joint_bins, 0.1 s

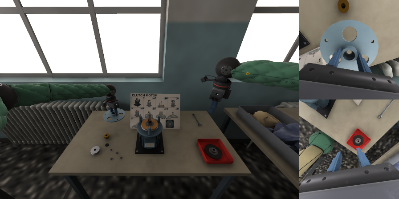R joints 115 65 -107 122 -78 90 6, 633 -328 372, 0 0 -100, 77 -64 0, 46. L joints 96 41 -113 83 97 -71 2, 898 293 137, 0 0 -100, 62 79 0, 47. Torso joints 685. Base. Head 0 30. Camera 155 -1 709, 86 0 -51, 0 -100 0

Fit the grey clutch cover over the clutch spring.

128 128 128 128 128 128 128 107 135 128 129 133 131 122 125 85 127 128 128 128 128 128
